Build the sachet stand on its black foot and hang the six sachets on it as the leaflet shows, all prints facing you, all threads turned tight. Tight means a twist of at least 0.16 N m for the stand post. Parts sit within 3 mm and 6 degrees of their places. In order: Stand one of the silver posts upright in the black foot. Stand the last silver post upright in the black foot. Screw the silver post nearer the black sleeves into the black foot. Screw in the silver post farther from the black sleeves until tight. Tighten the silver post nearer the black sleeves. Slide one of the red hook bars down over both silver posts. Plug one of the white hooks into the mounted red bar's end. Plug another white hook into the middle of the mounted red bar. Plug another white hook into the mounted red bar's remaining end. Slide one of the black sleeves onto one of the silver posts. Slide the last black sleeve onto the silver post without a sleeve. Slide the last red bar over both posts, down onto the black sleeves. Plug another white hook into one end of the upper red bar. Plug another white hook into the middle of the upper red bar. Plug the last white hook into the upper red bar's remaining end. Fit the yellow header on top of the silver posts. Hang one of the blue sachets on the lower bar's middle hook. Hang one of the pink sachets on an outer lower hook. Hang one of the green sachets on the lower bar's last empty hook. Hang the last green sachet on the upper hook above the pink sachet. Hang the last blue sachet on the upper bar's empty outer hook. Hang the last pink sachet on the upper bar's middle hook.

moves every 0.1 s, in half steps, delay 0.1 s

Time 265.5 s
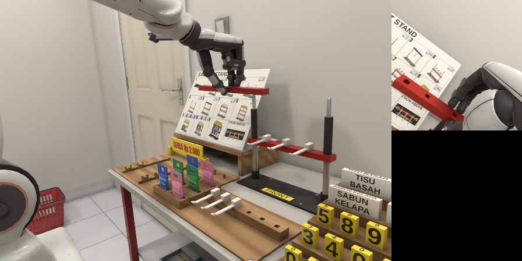C513 R527517458530593522575463554024t521545676i533590678m509589678r486560580l469559573e416457348

R592494451
R590498451
R586500451
R574508455
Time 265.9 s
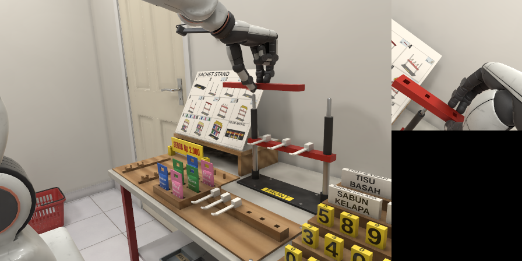C513 R547515448530593521575463555023t521545676i533590678m509589678r486561580l469559573e422457352

R559512464502502496500
R537512475
R519508483
R508504492
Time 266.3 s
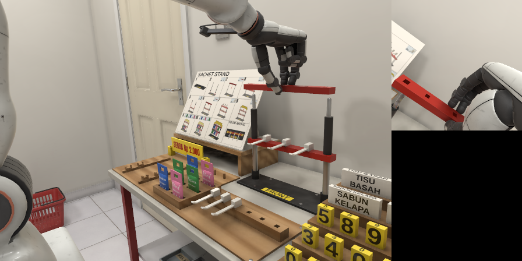C513 R560518440531593522575462554023t521545676i533590678m509589678r486561580l469559573e429458355

hold
hold
hold
hold
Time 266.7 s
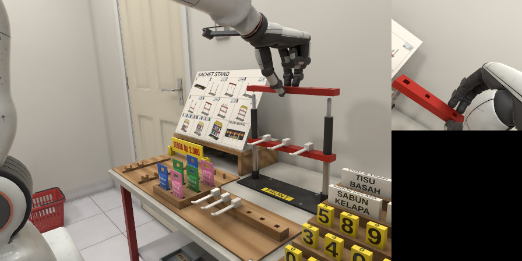C513 R561519440531592522575462554023t521545676i533590678m509589678r486561580l469559573e429458355

hold
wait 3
R498502500500498500500t501525492
R498508502498498500500
R498514500498498500500
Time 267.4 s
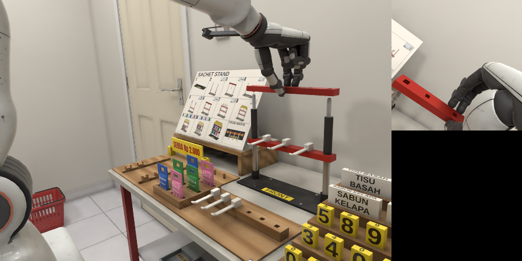C513 R561519440531592522575462554023t521545676i533590678m509589678r486561580l469559573e429458355

R498516500
R500512498
R500508500
R498504500
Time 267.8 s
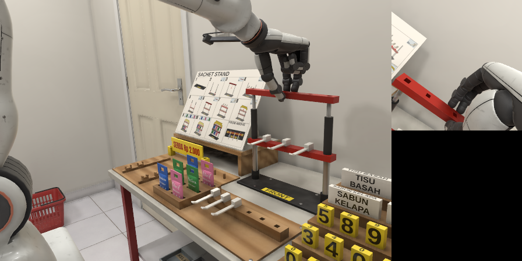C513 R561522440531593521575462555023t521545676i533590678m509589678r486561580l469559573e430458356

hold
hold
R498484500
R498470500
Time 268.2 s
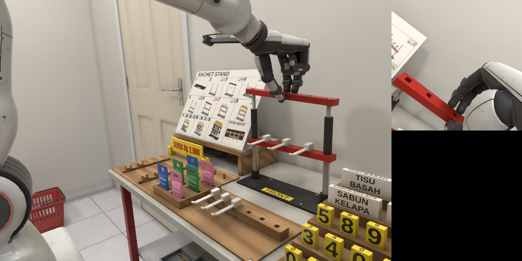C513 R561523440531593521575462555023t521545676i533590678m509589678r486561580l469559573e430458356

R500472498t503522493i499489497m500490496
Rm500488495
R498490500
Rt503522493i499489497m499486494
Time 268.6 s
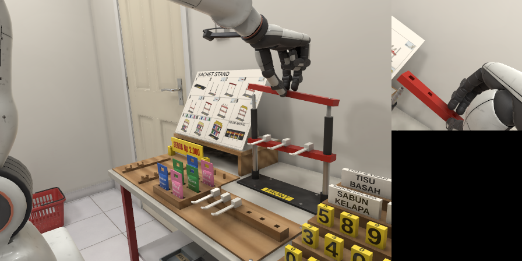C513 R561520440531593521575463555015t521550675i533585677m509587678r486561580l469559573e430458356

R496490500500498498500
R494490502500496492500
R494490502499494486500
R492492502499492482500t503523492i498485495m500495499
R492494502499492480500t503523492i498483494m500500501
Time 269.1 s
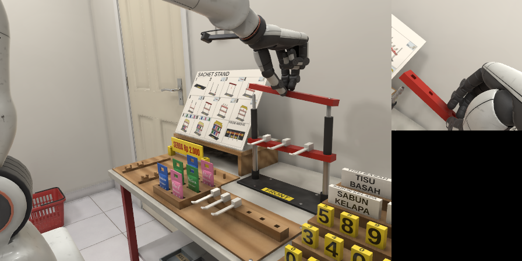C513 R561519440535591521572460557007t521552675i534587678m508575673r486561580l469559573e428458355

R492500502499494484500
R494506502i497481493m500501501
R498508502
R498506502i497483495m500498500
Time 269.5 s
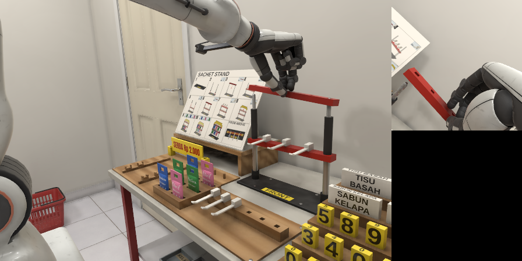C513 R560520440544587521566453559007t521553675i534588679m508575673r486561580l469559573e426457354

hold
hold
R500498502
hold
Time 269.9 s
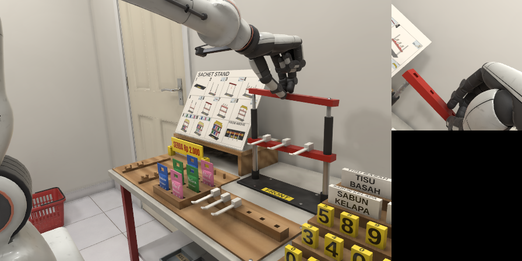C513 R560521440544587521565453559006t521553675i534588679m508575673r486561580l469559573e426457354

hold
R498482500
R498468500
R498472500
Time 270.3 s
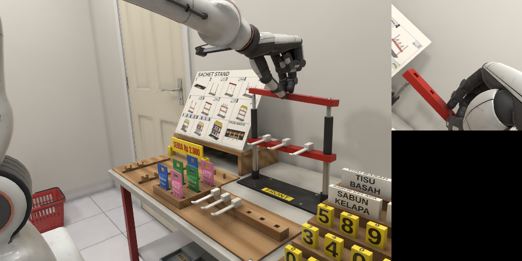C513 R560521440544587521565453559006t521553675i534588679m508575673r486561580l469559573e426457354

Rt503524492i498481494m500497499
Rt502515494i499490496
Rt501513495m500495498
R500498500t498490505i500502502m501504504r500496514l501496512
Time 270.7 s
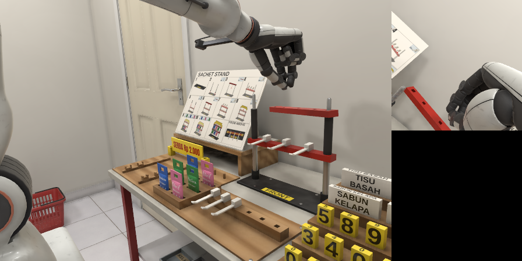C513 R560517440543587522565453560000t523564672i533577676m508574674r486561580l469559573e426457353

Rt498492505i500500502m501502504
Rt499495503i500498501m500500503
Rt500497501i500499500m500502501
R500500500t500492500i500507500m500508500
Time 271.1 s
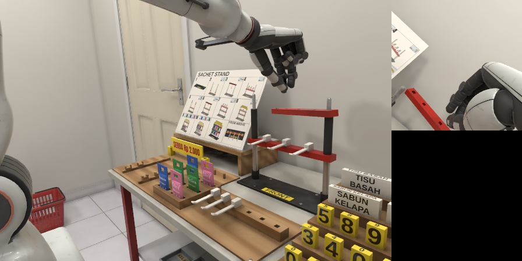C513 R560517441543588522565453560000t521557677i533577678m509576678r486557593l470555584e426457354

R504502500500502504500t500486500i501514501m500514500
R510504502498504512500t500483500i500515500m500516500
R518508501497506518500t500487500i500512500m500512500
R522512499495510520500t500493500
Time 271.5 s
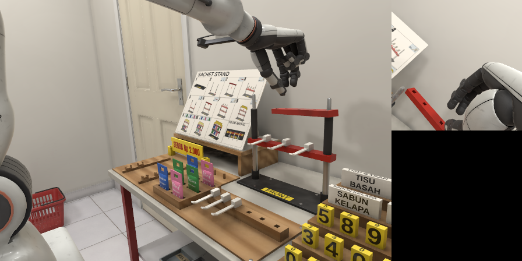C513 R561518441540589521568456559025t521544677i534589679m509590678r486557593l470555585e428457355

R524514499491514522500
R524512501489518522500
R524514501489524520500
R524514499487528517500
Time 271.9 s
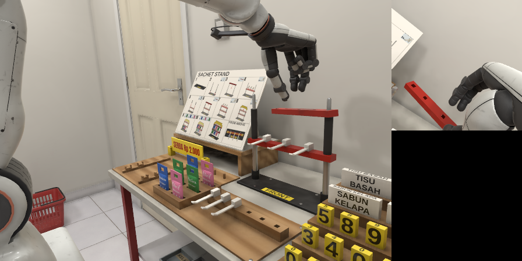C513 R566522441526596512580472554038t521537677i534596678m509596678r486557593l470555585e437460360

R522512499484532513500
R522510501486532509500
R518510503488530504500
R512508502488524502500
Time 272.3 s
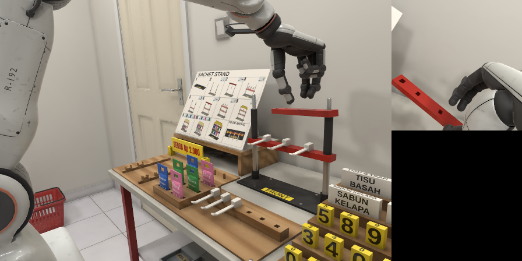C513 R571525440516599499592486536038t521537677i534596678m509596678r486557593l470555585e446463367

R506504502492516500500
R502500500496508500500
hold
hold
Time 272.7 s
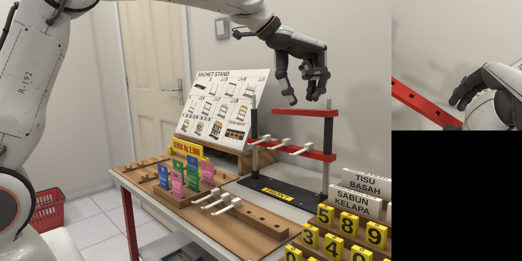C513 R573526440513599492597489523038t521537677i534596678m509596678r486557593l470555585e450466372

hold
R500506498
R502514498
R504522496
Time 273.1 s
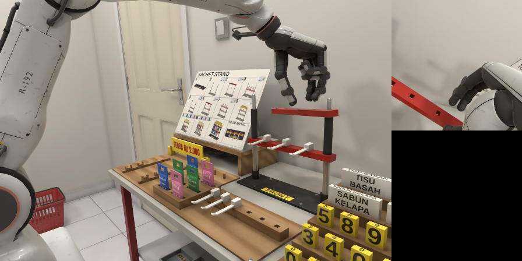C513 R573527440513599491597489523038t521537677i534596678m509596678r486557593l470555585e450466372

R504526496498498498500
R504528496
R502526498
R502518496
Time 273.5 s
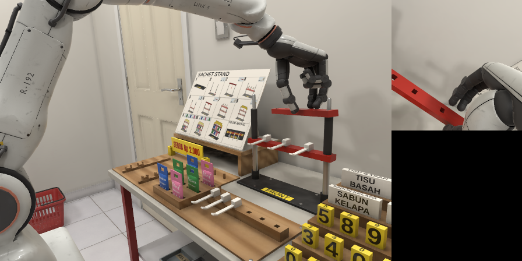C513 R574533440514599490596489524038t521537677i534596678m509596678r486557593l470555585e450467373

R500512496
R500504498
hold
R498498498
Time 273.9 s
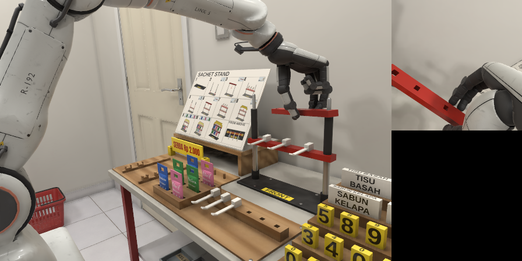C513 R575536439514599490596488524038t521537677i534596678m509596678r486557593l470555585e451467373

hold
Rt500504500i500496500m500497500
Rt500506500i500494500m500495500
Rt500506500i500494500m500495500
Rt500505500i500493500m500495500
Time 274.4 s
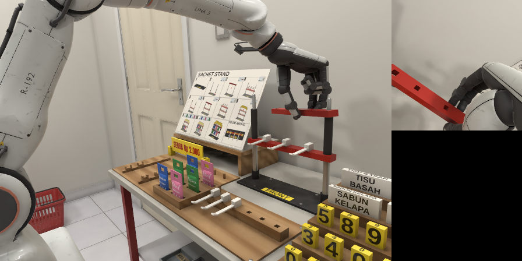C513 R575536439514599491596488524030t521541677i534591678m509592678r486557593l470555585e451467373

Rt500504500i500498500m500495500
Rt500500499m500495500
Rt500506499i500495499m500498499
Rt501516496i499489497m499494497r500501497l501501497
Rt502527492i498486496m499490495r500500496l501501496
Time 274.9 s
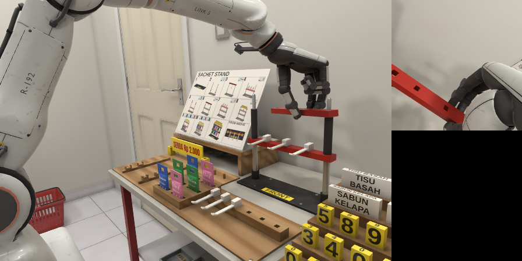C513 R575536439514599491596488524025t521542677i534588679m509588678r486557593l470555585e451467373

Rt503530490i497485495m499488495r500500496
Ri497484495r500500496l501501496
Rm500488495r500500496
Rr500501496l500501497
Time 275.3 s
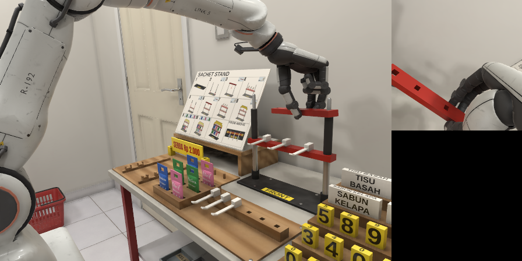C513 R575536439514599491596488524022t521544677i534587679m508588678r486557588l470557580e451467373

Rr500501496l500501497
hold
Rr500501496l500501497
hold
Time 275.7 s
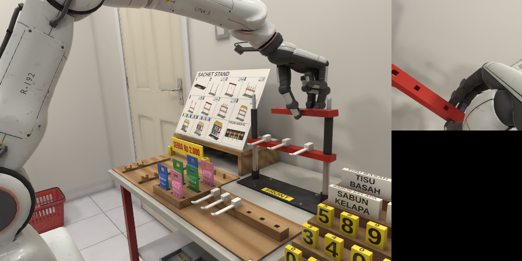C513 R575536439514599491596488524022t521544677i534587679m509588678r486558584l470558576e451467373

Rr499501497l500501497
hold
R500498498502500502500r499502499
R500496498
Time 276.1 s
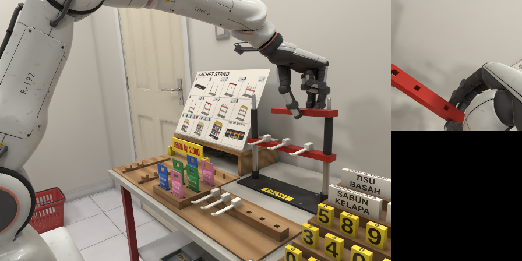C513 R575536439514599491596489524022t521544677i534587679m509588678r486559580l469559572e451467373

R500492498504500504500
R500486496508500506500
R502482496510500506500
R500480496508500504500
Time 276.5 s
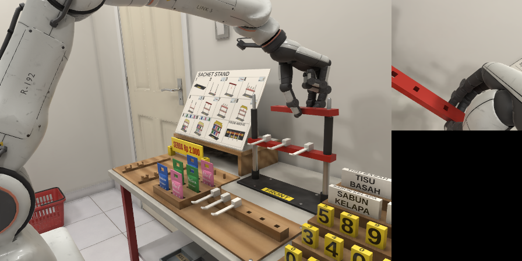C513 R575534439511599495597491523022t521544677i534587679m509588678r485560580l469559572e451467372

R500480498506500502500
R498478498504500502500
R498480498
R498486498
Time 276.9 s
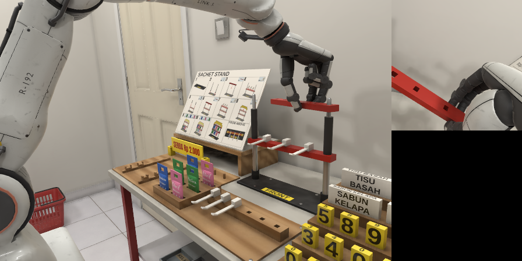C513 R575531439509600499597492523022t521544677i534587679m509588678r485560580l469559572e451467371

R500492498
R500494498
hold
hold
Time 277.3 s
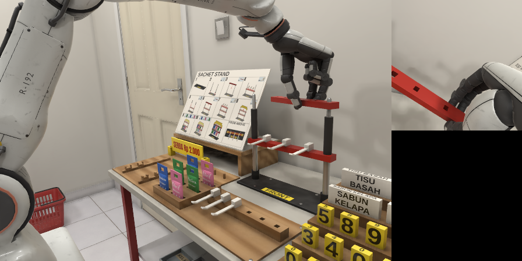C513 R575529439509600499597492523022t521544677i534587679m509588678r485560580l469559572e452467371

hold
R498494498502500500500
R498488498
R498482496504500500500
R498478496506500502500
R498478494508498502500
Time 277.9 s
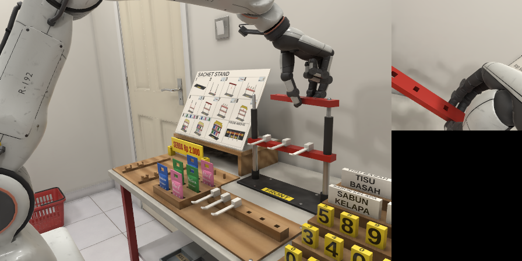C513 R575527439509600500597491523022t521544677i534587679m509588678r485560580l469559572e451466371

R498482494508498502500
R498488496508498504500
R498490496508498502500
hold
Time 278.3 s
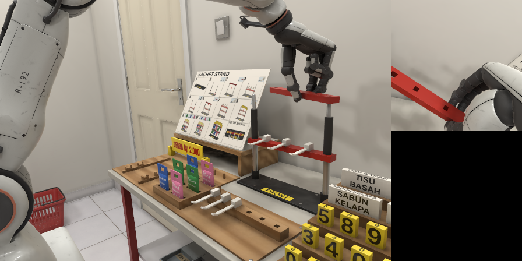C513 R574524439507600506597492524022t521544677i534587679m509588678r485560580l469559572e451466369

hold
R498496500
hold
hold
hold
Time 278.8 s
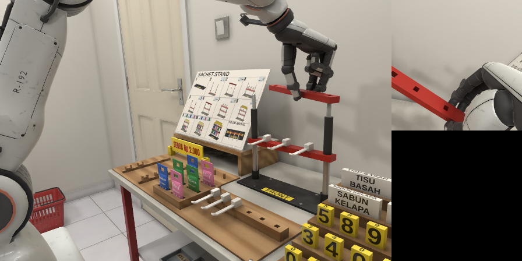C513 R574523439507599508597492524022t521544677i534587679m509588678r485560580l469559572e450465368

R496498496500496500500
R492498496500492502500
R488498494500486502500
R486498493502482500500t505529490r500501499
R484498491502480500500
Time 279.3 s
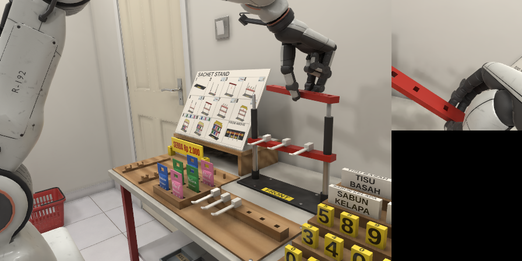C513 R573524439505600508595493530022t521544677i534587679m509588678r485560580l469559572e450465367

R484498491500480500500
R486496491500480500500
R484498491502480502500
R486498491502482502500
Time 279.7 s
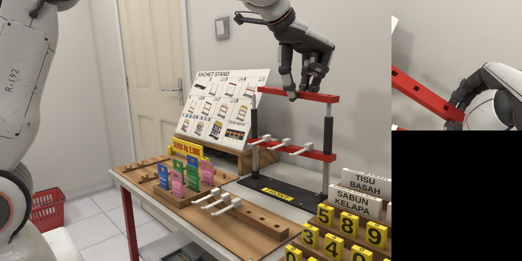C513 R570524437505600508589492544022t522544677i534587679m509588678r486561579l469559572e448464365

R486496491500482500500
R488496492500486500500
R492498492502490502500
hold
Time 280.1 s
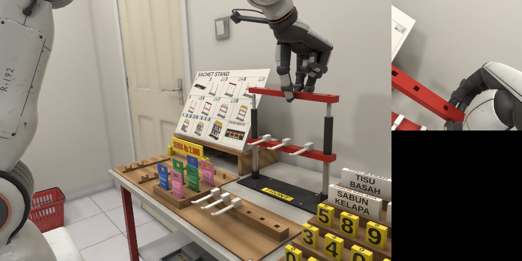C513 R567523436503600509583492555022t522544677i534587679m509588678r486561579l469559572e447463363

hold
hold
hold
R498498498500500498500
